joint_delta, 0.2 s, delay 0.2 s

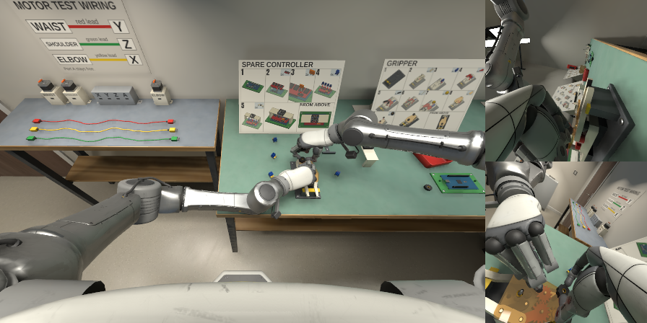R joints 50 66 -73 111 88 -34 -27, 566 -227 919, 1 4 -100, 31 95 4, 7, tips 17 34 123, 18 67 123, 7 48 68, -11 46 61. L joints 41 14 -87 85 -53 -34 62, 515 -224 917, 74 -32 -59, 0 88 -48, 0, tips 22 -48 87, 18 -52 134, 7 -47 80, -11 -43 71. Torso joints 844. Base. Head 0 55. Camera 126 -2 1531, 57 0 -82, 0 -100 0

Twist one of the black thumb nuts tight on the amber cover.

R503497500496509492485498t500499500i500500500m500501499r500502500 L498500498495499503502500t500500500i501508497m500500500r500500500 B500500500 E501500
